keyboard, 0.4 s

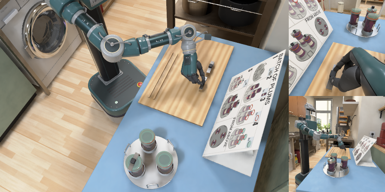R 158 985 661, 49 84 -24, -44 1 -90, 5, tips 15 31 124, 16 59 126, 7 44 69, -10 40 61, -21 40 55. Camera 1052, -9 85 52, 99 10 0

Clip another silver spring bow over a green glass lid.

> a34 r53 s61 x5 middle 0 0 -3 ring 0 0 -2 little -1 0 -1
